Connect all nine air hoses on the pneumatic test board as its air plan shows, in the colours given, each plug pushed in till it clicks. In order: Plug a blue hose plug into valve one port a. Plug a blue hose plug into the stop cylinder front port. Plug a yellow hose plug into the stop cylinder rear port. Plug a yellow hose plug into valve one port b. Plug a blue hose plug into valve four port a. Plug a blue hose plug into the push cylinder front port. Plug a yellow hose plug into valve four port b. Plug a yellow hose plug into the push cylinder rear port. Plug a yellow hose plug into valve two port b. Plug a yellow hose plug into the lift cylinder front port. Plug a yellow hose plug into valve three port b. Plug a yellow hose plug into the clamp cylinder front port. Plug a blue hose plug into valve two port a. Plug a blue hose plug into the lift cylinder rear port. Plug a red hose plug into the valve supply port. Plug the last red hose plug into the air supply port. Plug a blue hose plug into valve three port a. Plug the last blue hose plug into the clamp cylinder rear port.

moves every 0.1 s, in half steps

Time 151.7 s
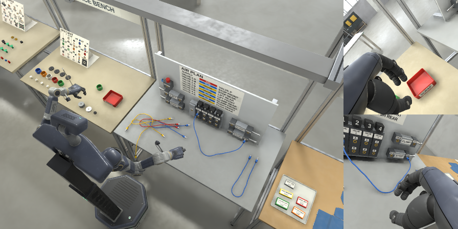C557 R484912439511594531592478533027t515526625i523568625m506568625r490540566l479539560e411931417 L294900562515598515431521431027t515474624i524432625m506432625r490460566l479461559e241899481

B495518500
B496513500
B497507500
hold
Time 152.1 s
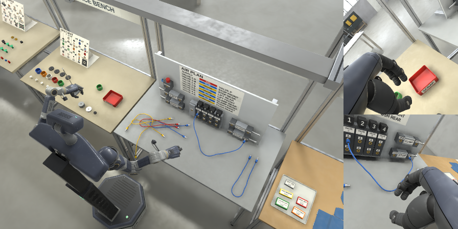C557 R479913441511594531592479533027t515526625i523568625m506568625r490540566l479539560e405931418 L290900564515598515431521431027t515474624i524432625m506432625r490460566l479461559e235899483

L502496494500500500500
hold
hold
hold
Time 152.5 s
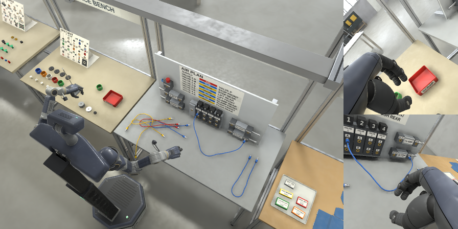C557 R479913440511594531592479533027t515526625i523568625m506568625r490540566l479539560e405931418 L290900563515598515431521431027t515474624i524432625m506432625r490460566l479461559e235899483

hold
hold
hold
R484508512499484502500
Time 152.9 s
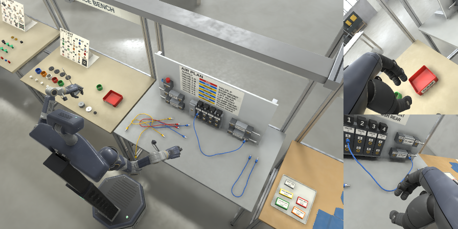C557 R479913441510594531592479534027t515526625i523568625m506568625r490540566l479539560e405931418 L290900563515598515431521431027t515474624i524432625m506432625r490460566l479461559e235899483

R469514531498470501500
R460518539496464501500
R456518542498464501500
R451520545498464501500
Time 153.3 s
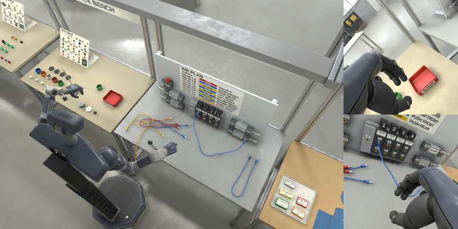C557 R469917450501595530580481558027t515526625i523568625m506568625r490540566l479539560e402932417 L290900563515598515431521431027t515474624i524432625m506432625r490460566l479461559e235899483

R447522550496462501500
R444524553496462501500
R444526555498464501500
R441526557498464501500
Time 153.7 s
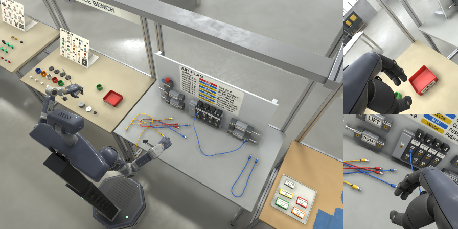C557 R457923462492596526560484578027t515526625i523568625m506568625r490540566l479539560e397934415 L290900563515598515431521431027t515474624i524432625m506432625r490460566l479461559e235899483

R439526558498464501500
R439526558498464501500
R439526558496464499500
R439526558496464499500
